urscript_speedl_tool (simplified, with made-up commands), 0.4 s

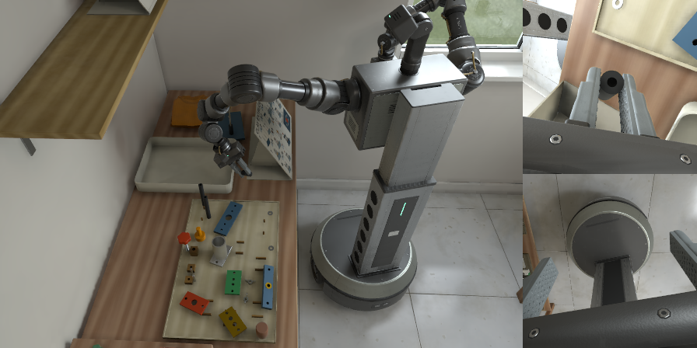R 520 1069 1563, 0 100 0, 98 0 20, 110. L -87 1115 1048, 55 81 -20, -83 56 -3, 19. Base. Camera 2063, -2 73 68, 100 2 0

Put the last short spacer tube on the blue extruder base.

right: speedl(in_tool([0.000, 0.000, 0.000, 0.00, 0.00, 0.00]), a=5)
right: rq_move(0)
left: speedl(in_tool([-0.067, 0.010, -0.064, -0.07, -0.15, 0.71]), a=5)
left: rq_move(217)
set_base([0.000, 0.000, 0.000])
